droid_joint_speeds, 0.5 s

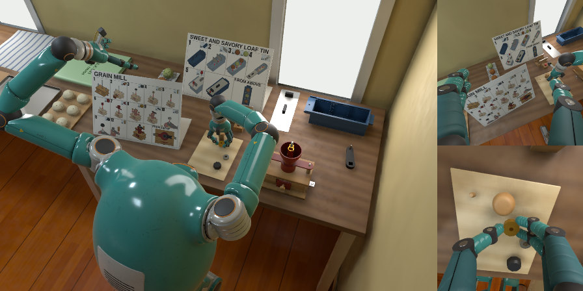R joints 105 18 -92 68 -81 74 -40, 494 68 43, -1 -1 -100, 33 -94 0, 17, tips 0 -17 145, 12 16 146, -12 16 146. L joints 95 131 -30 122 -62 76 -74, 341 365 512, 79 -7 -61, -22 -96 -18, 126, tips 0 75 145, 12 -74 147, -12 -74 147. Torso joints 463. Base. Camera -409 -516 1338, 53 35 -77, 51 -86 -4

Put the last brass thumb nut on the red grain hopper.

[0.06, 0.03, 0.04, 0.03, 0.04, 0.06, 0.00, 0.99, 0.000, 0.000, 0.000, 0.000, 0.000, 0.000, 0.000, 0.000, 0.000, 0.00, 0.00, 0.00, 0.00, 0.00, 0.00, 0.00, 0.00, 0.000, 0.000, 0.000, 0.000, 0.000, 0.000, 0.000, 0.000, 0.000, 0.000, 0.000, 0.000, 0.000]
